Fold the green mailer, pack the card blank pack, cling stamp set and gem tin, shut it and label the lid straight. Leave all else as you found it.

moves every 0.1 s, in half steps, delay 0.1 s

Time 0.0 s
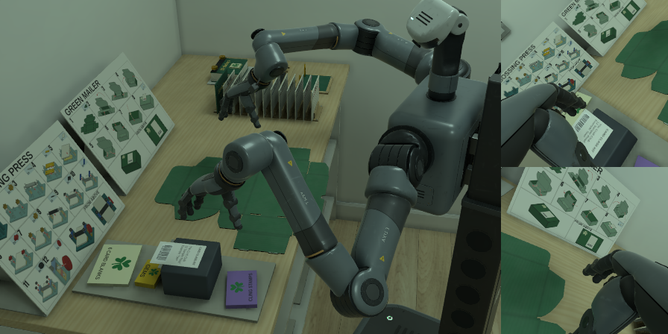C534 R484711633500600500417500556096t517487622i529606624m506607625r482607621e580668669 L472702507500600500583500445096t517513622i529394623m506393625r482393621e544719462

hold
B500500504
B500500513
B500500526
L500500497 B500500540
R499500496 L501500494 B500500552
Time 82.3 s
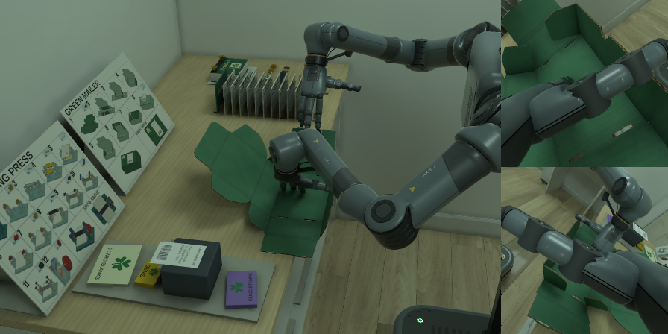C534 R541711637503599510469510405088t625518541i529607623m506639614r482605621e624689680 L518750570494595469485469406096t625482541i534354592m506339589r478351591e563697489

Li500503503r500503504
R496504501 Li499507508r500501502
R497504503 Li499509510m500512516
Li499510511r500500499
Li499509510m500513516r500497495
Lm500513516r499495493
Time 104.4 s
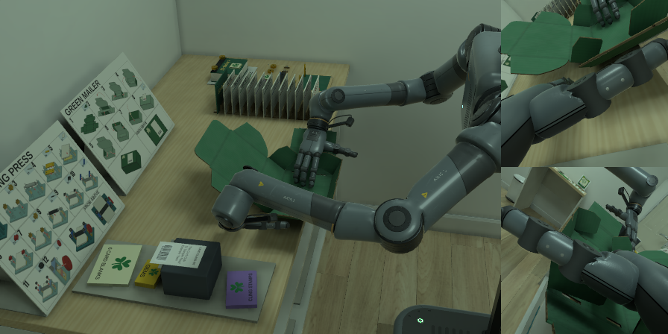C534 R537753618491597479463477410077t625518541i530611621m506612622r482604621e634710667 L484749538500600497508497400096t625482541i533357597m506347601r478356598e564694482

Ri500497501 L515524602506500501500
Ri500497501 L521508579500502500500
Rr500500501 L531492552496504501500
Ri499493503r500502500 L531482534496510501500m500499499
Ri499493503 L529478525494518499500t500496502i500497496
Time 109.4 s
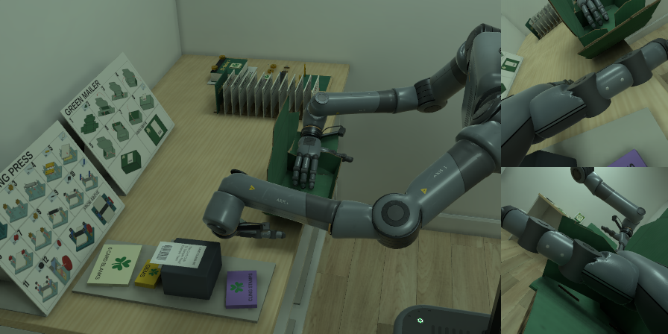C534 R534756614487589456479454414072t625518541i529609622m506605624r482605621e629713661 L481745522500600495500495400096t625482541i533357597m506347601r478356597e562689480

hold
hold
L496504501
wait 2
R504524499503500495500
R507528496501502502500
R510530497499504506500
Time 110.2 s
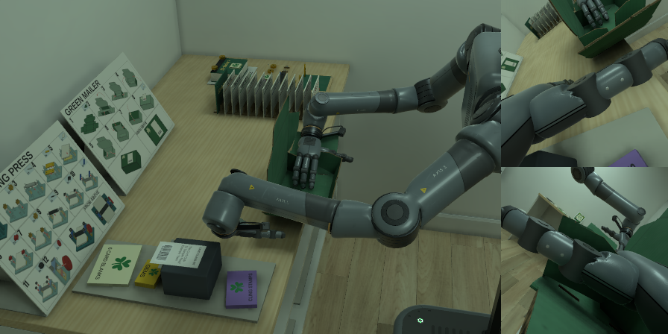C534 R534756614486589456478454414072t625518541i529609622m506605624r482605621e629714661 L481745522500600495500495400096t625482541i533357597m506347601r478356597e562689480

R509528495500504503500 L497502500
hold
hold
R506524498505498496500t500499499 L524474475497502500500
R506524498505498493500 L548444452494506499500
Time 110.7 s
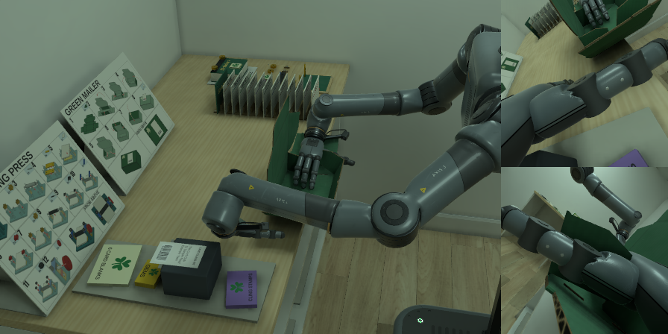C534 R534757614480587455478451416072t625518541i529609622m506605624r482605621e632715660 L481744522500600495500495400096t625482541i533357597m506347601r478356597e563689477

R506524498505498493500t500501500 L563434442493508501500e550474416
R505524496504498492500t500502500 L567442446492508499500e552468422
R505524496504496492500t500501500 L579464457493508498500
R504524499 L591482468493508498500
R504524499504496492500t500499500 L598490473493506498500
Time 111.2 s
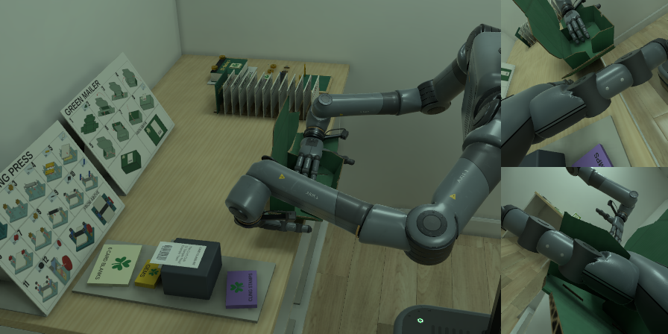C534 R534757614482587455479452415072t625519541i529609622m506605624r482605621e631715660 L500730508498599488493488401096t625482541i533357597m506347601r478355597e579682457

R504522499505496491500 L600492476493506498500
L601502486493506498500
R503522500505496491500 L598512499495506497500
R503522500504496489500 L597522510496506498500
L596528519496504498500
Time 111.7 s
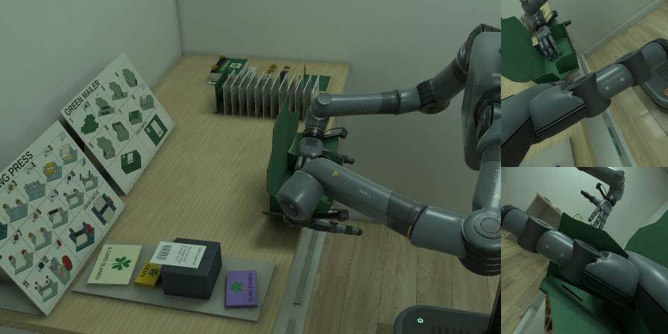C534 R534757614485588455479453414073t625518541i529609622m506606624r482605621e630714660 L526730504497598482488482402096t625482541i533357597m506347601r478355597e598673444

R501522502504496489500 L586528535496504498500
L572526555
R500522503504496489500 L553524576
L539524593
R500524503504498489500 L530522598
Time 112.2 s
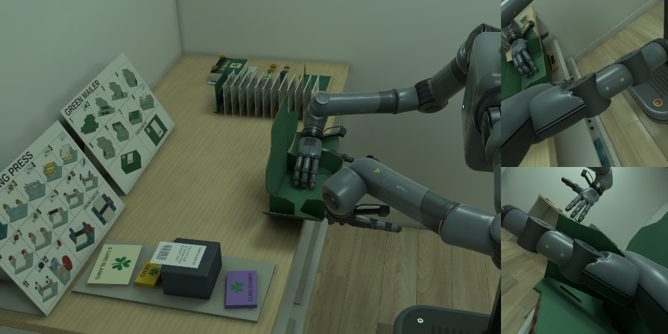C534 R534756614487589456479454414073t625518541i529609622m506606624r482605621e629714660 L546736515497598479486479403096t625482541i533357597m506347601r478355597e604673442

R500524503 L524520594
R500524503503496487500r500499500 L515518584500498500500
R500522503 L510518575
R500524503503498487500 L505518569502496499500
R500524503503498487500 L504514564
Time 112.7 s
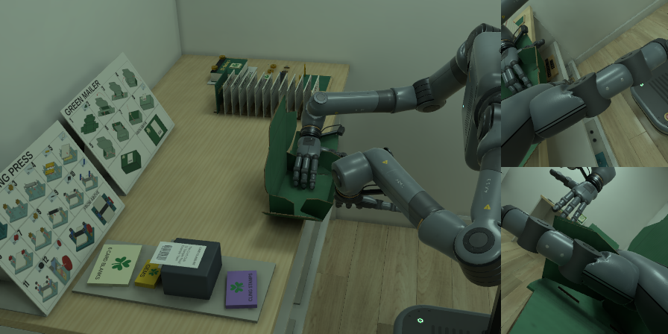C534 R534756614490589456479455413072t625518541i529609622m506605624r482604621e627713661 L553741538497598479487478403096t625482541i533357596m506347601r478355597e593686450

L496506542
Rr500501500 L486498517
L481494505r499495493
Rr500501500 L480494504
L484496503500498500500r499495493
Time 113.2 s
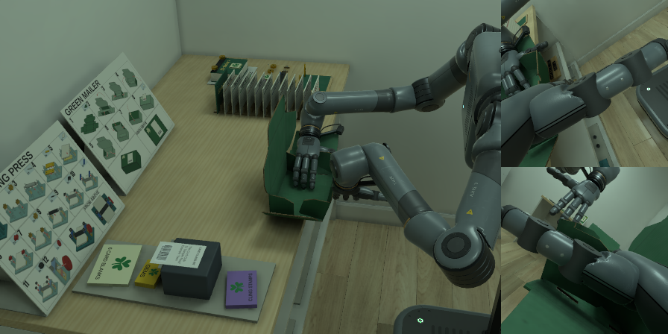C534 R534756614491590457479456413072t625518541i529609622m506605624r482605621e627713661 L552742547497598479488479403096t625482541i533357596m506347601r478354596e588692456

Lr499496493
Lr499496493
Rr500499501 Lr500496494
Rr500498501 Lr499496493
Lr500498496
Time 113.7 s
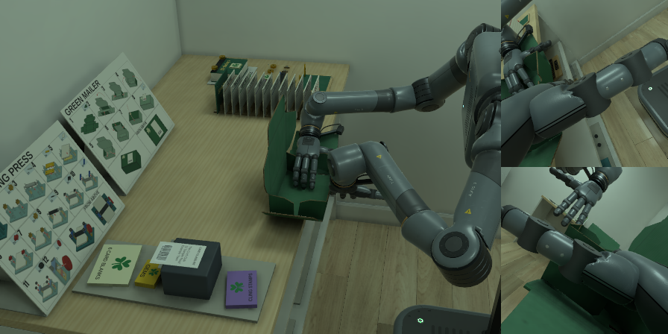C534 R534756614491590457479456413072t625518541i529609622m506605624r482605621e627713661 L551741548497598479489479403096t625482541i533357596m506347601r477349587e587692456

Rr500498500 Lr500503504
Rr500499499 Lr501511514
Rr500501498 L492500499500502500500r501512515
R501526504501500492500r500503498 L489498499500504500500r501508510
R506526501502508496500r500504498 L489498499r500500501
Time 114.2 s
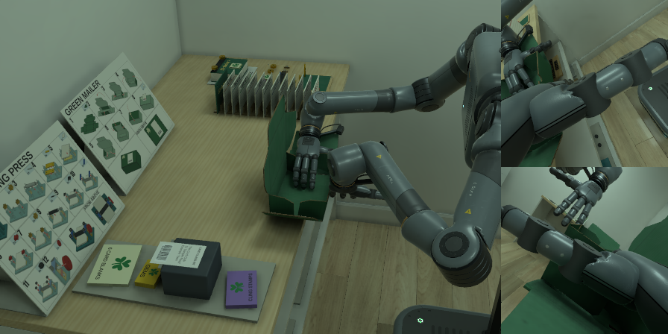C534 R534756614491590457479456413072t625518541i529609622m506605624r482603620e627713661 L550741547497598480488479403096t625482541i533357596m506347601r478358599e587692456

R510528499502514499500r500504499 Lr500497497
R510528499500512500500r500501501 Lr499495494
R506526498499508498500r500499502 Lr499495493
R506528498499508498500r500497501 Lr500498497
R506528498500506500500r500498501 L498502501r500501501
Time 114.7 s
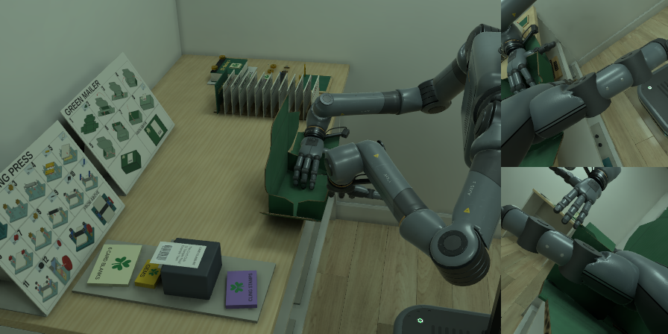C534 R535756614484588456473453416073t625518541i529609622m506606624r482606621e633715661 L549741547497598480487479403096t625482541i533357596m506347601r478354594e587692456

R507530499500504500500 Lr500502503
R507530499500504500500
hold
Lr500501501
hold
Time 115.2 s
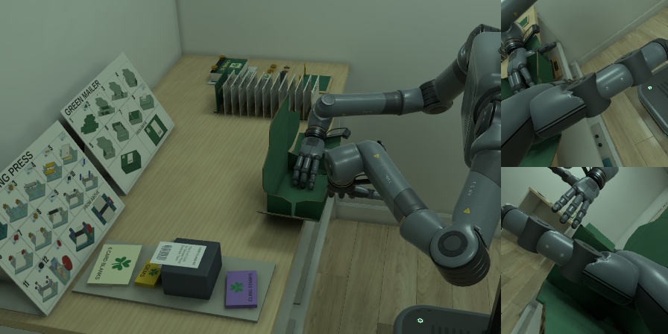C534 R534756614483588456472453416073t625518541i529609622m506606624r482605621e633715661 L549741547497598480487479403096t625482541i533356596m506347601r478356597e587692456

hold
hold
hold
L498500501
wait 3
L495494463506506498500t489514530i497525522m500546523r504542524
L488486424512510495500t468523556i495548529m500557523r505548524
R509528498 L480484407517510496500t440522567i495544523m500548514r504540515
L468484412522506495500t416507552i497527508r502518503e553458461
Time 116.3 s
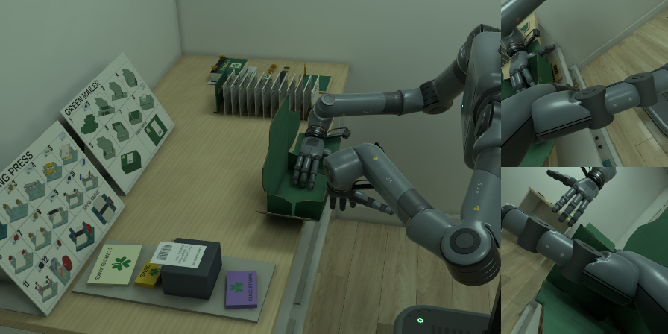C534 R534756614483588456472453416073t625518541i529609622m506606624r482605621e633715661 L549739540497599484483484403096t614496571i531380616m506386622r482390618e592686451

L455484418526502494500t423489528i499515501m500510501r501512500
L447486421530500493500t451486509i499513500m500511500r501512500
L445490431530500493500t480487501i499513500m500512500r501512500
L445494447530500493500t495489500i499513500m500512500r501512500
L441500473530502493500t499490500i499506500m500511500r500505500
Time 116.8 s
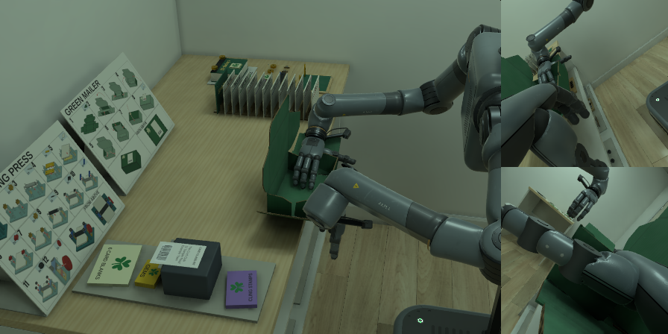C534 R535756614483588456472453416073t625518541i529609622m506606624r482605621e633715661 L536734518503599513480513403058t517492624i527418624m506416624r484418621e602683445

L438508497530502493500t500491500i500505500m500505500r500505500
L437512509530502493500t500498500m500504500
L438512510530500493500t500497500
L441512510530500493500t500497500i500502500
L445516515529502494500t500487498i499507499m500504499
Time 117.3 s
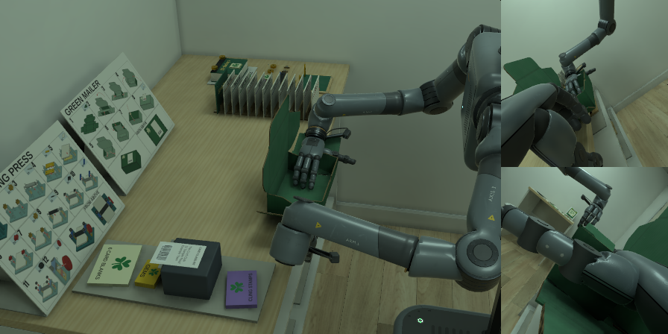C534 R535756614483588456472453416073t625518541i529609622m506606624r482605621e633715661 L522735518509592538481539410042t517483624i526425624m506425624r485424621e593694454

L452520530529502494500t500498500i500501500m500501500
L461524543530500493500t500502500i500498500m500499500
L466528549530500493500t500506501
L470526546529502494500
L482518531517502496500
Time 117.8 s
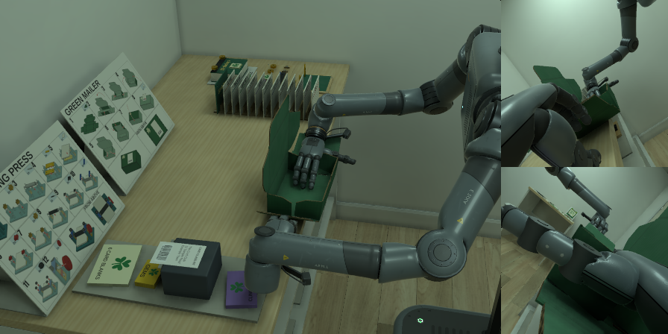C534 R535756614483588456472453416073t625518541i529609622m506606624r482605621e633715661 L510741528516574565483567428039t517480624i526426624m506425624r485425621e578704473

L492508512
hold
hold
hold
L505488525500500500500
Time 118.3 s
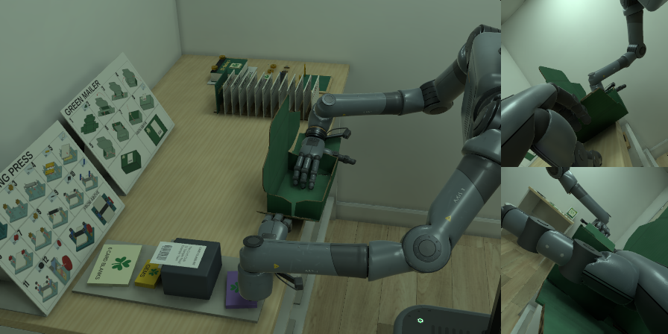C534 R535756614483588456472453416073t625518541i529609622m506606624r482605621e633715661 L509742531518571568484571431040t517481624i526426624m506425624r485425621e577704475

L511474551501502502500e512504493
L516468562501504502500
L516470560500504500500
L516470560
L514468561
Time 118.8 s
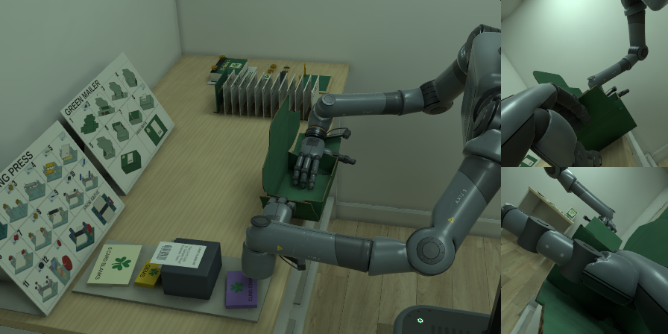C534 R535756614483588456472453416073t625518541i529609622m506606624r482605621e633715661 L513736542518571568481571432040t517481624i526426624m506425624r485425621e579705474

L516472562
L518482566m500497501
L520498567500502500500m500493502
L515510558m500492502e497506513
L508518540m500498501
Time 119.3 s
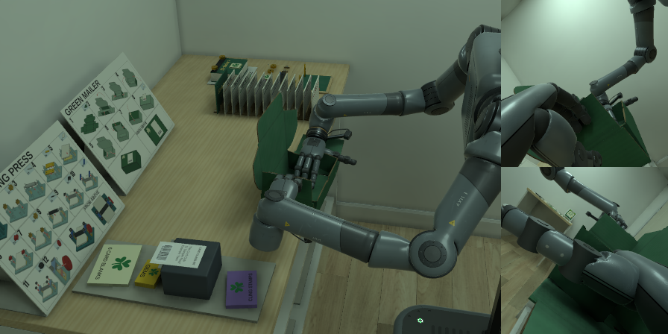C534 R535756614482588455472452417072t625518541i529609622m506604624r482605621e634715660 L518730559519570569481571432039t517481624i526426624m506425625r485425621e581708477

L506522529i500499501
L504518520m500502500
L499512511i500499501m500501499
hold
hold
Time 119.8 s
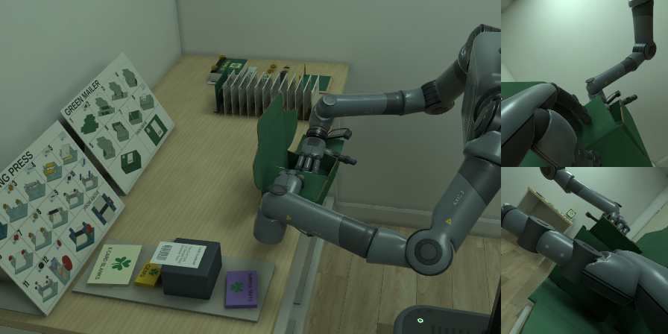C534 R535756614482588456472452417072t625518541i529609622m506604624r482605621e634715660 L520733565519570568481571432040t517482624i526426625m506425625r485425621e581709479

Li500498500
L498508504494500502500
L498512507490500503500
L499514508487500503500
L499514508486500502500
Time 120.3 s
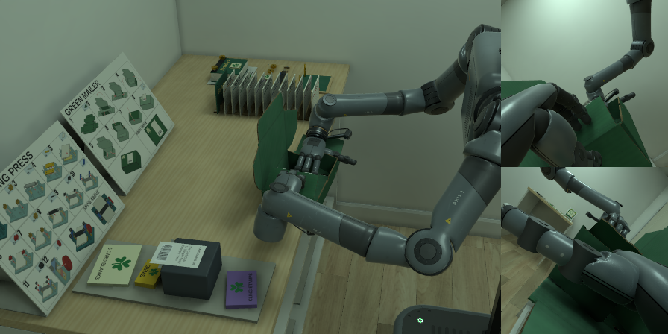C534 R535756614482588456472452417072t625518541i529609622m506604624r482605621e634715660 L520734565518574565480568429040t517482624i526425625m506425624r485425621e580708478

L499512508487500503500
L499514508487500503500
L499514508487500503500i500501500
L499514508487500503500m500500501
L498516507487500503500
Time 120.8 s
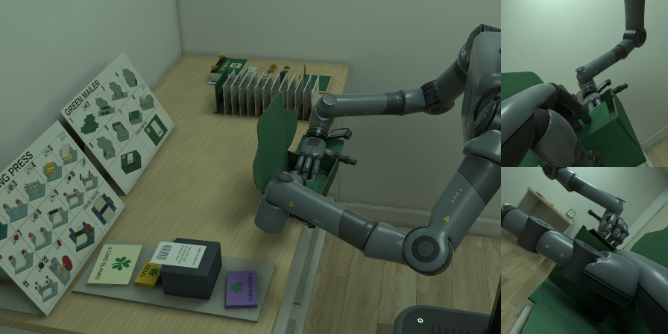C534 R535756614482588456472452417072t625518541i529609622m506604624r482605621e634715660 L520737567516581557478559422040t517482624i526425625m506425624r485425621e579707477

L498516507487500503500
L498516507487498503500
L498516504486500502500
L498514504488500502500
L497512503493500501500
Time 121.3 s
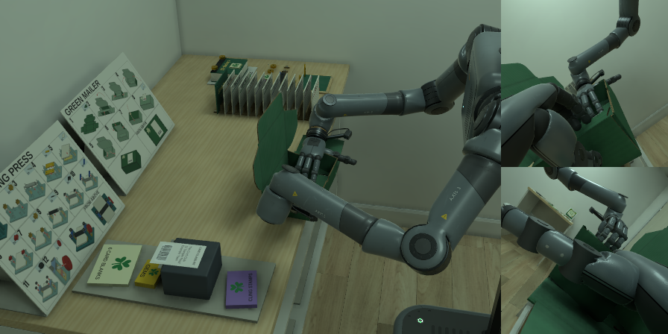C534 R535756614482588456472452417072t625518541i529609622m506604624r482605621e634715660 L521739568513587548477550417041t517482624i526425625m506424625r485425621e578706477

Lm500502501
hold
hold
Lm500503500
L496512498493500501500t500494500i500501500m500502499r500505500
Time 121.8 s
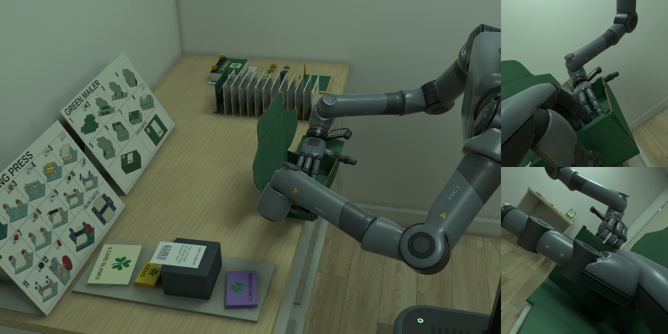C534 R535756614482588456473452417072t625518541i529609622m506604624r482605621e634715660 L521740568512588546476548415041t517482624i526425625m506424626r485425621e577705477

L496522498480500504500
L496528498470500507500t500495500r500502500
L496524501467500507500t500495500r500499500
L495518504467498507500t500496500e475474498
L495512504465498508500t500496500
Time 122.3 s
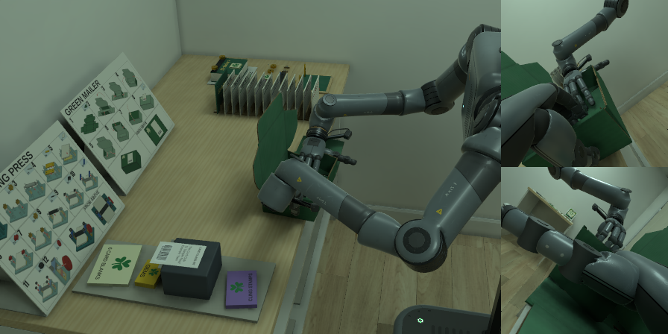C534 R535756614482588456473452417072t625518541i529609622m506605624r482605621e634715660 L521743568507596527474528408032t517474624i526426625m506425625r485425621e573701476

L495510504465500508500t500496500
L495508504468500508500t500496500
L497508505474500506500t500496500
Lt500496499i500503500
L497504500500500500500t501483494i499511498m500506499r500503500
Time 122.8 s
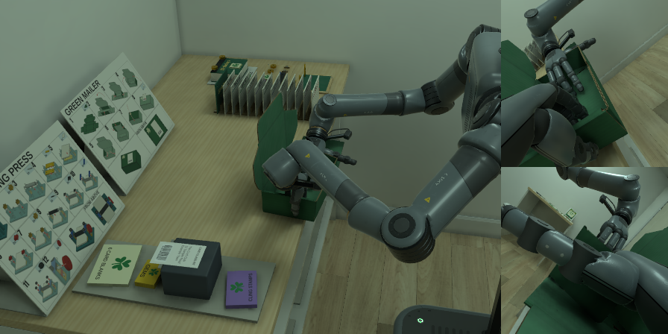C534 R535757614482588456473452417072t625518541i529609622m506605624r482605621e634715660 L520745568500600502473502404028t517470624i526426625m506425625r485425621e568697478

L496504498512500495500t503471487i499518495m500510497r500505499
L496502498519500495500t504467484i498519494m500511496r500506499
L498500501520500493500i499517495m500510497r500505499
L498498504522500495500t505471486
L498498507523500494500r500504499
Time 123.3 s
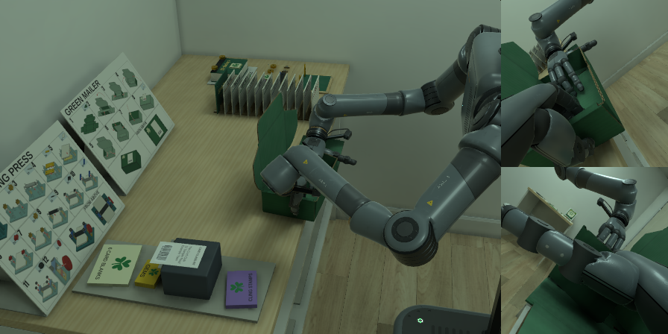C534 R535756613482588455473452417072t625518541i529609622m506604624r482605621e634715660 L520746567503599510474511404012t517462621i525435623m506432623r485430620e570698477

L499496506523500494500t505473487i499512496m500506499r500503500
L501496510523502494500r500503500
L501496510519502495500t505473487i499512496m500505499
Lr500503499
L500496513506500498500r500504499
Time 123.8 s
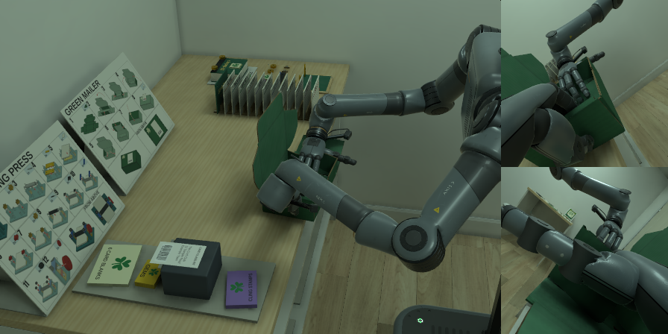C534 R535756613482588455473452417072t625518541i529609622m506604624r482605621e634715660 L519746566507596528475528408004t517459621i525439623m506436623r486433620e574702476

Lm500506498
L502496512
hold
Lr500504499
L501500510509500498500t505475488i499511496m500505498
L501510507523500494500t505476489i499510496m500504498
